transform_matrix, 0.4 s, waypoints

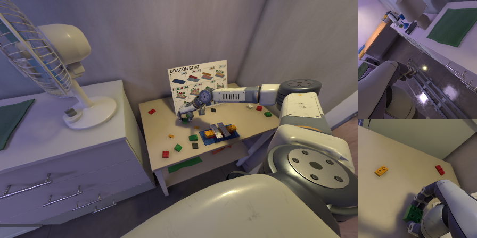R 530 -314 39, 0 0 -100, 66 75 0, 26, tips 15 25 124, 23 66 125, 6 66 125, -10 41 58, -21 40 53. L 323 242 522, -5 4 -100, -45 -89 -2, 96, tips 15 12 123, 21 -106 124, 4 -106 125, -13 -107 122, -28 -104 102. Base. Head -29 48. Camera 119 -38 601, 58 -33 -74, -49 -87 0
right matrix: -0.754 0.657 -0.001 0.530 0.657 0.754 -0.003 -0.314 -0.001 -0.003 -1.000 0.039; gripper: 0.026; thumb: 0.015 0.025 0.124; index: 0.023 0.066 0.125; middle: 0.006 0.066 0.125; ring: -0.010 0.041 0.058; little: -0.021 0.040 0.053
left matrix: 0.890 -0.454 -0.049 0.323 -0.452 -0.891 0.043 0.242 -0.063 -0.016 -0.998 0.522; gripper: 0.096; thumb: 0.015 0.012 0.123; index: 0.021 -0.106 0.124; middle: 0.004 -0.106 0.125; ring: -0.013 -0.107 0.122; little: -0.028 -0.104 0.102
base: 0.000 0.000 0.000
head: -0.511 0.840

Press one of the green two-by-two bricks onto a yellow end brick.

right matrix: -0.509 0.861 0.001 0.485 0.861 0.509 -0.004 -0.332 -0.003 -0.001 -1.000 0.060; gripper: 0.012; thumb: 0.017 0.049 0.116; index: 0.022 0.053 0.121; middle: 0.005 0.054 0.120; ring: -0.010 0.041 0.057; little: -0.021 0.041 0.051
left matrix: 0.890 -0.454 -0.048 0.323 -0.452 -0.891 0.043 0.242 -0.063 -0.017 -0.998 0.522
head: -0.509 0.840
